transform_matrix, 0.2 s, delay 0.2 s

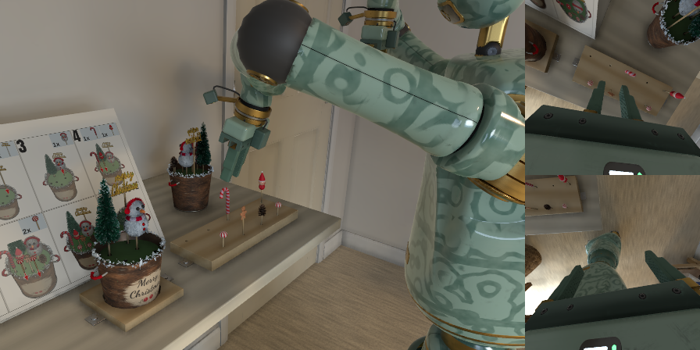R 279 -222 1172, 0 0 -100, -17 -99 0, 110. L 520 37 999, 30 -2 -95, -12 -99 -2, 27. Camera 240 799 1289, 25 -91 -34, -96 -29 5
right matrix: 0.985 -0.171 0.002 0.279 -0.171 -0.985 -0.001 -0.222 0.002 0.000 -1.000 1.172; gripper: 0.110
left matrix: 0.947 -0.125 0.297 0.520 -0.124 -0.992 -0.021 0.037 0.298 -0.017 -0.955 0.999; gripper: 0.027

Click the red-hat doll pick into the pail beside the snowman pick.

right matrix: 0.985 -0.171 0.002 0.279 -0.171 -0.985 0.000 -0.222 0.002 -0.001 -1.000 1.171
left matrix: 0.896 -0.370 0.247 0.502 -0.356 -0.929 -0.099 -0.065 0.266 0.001 -0.964 0.991
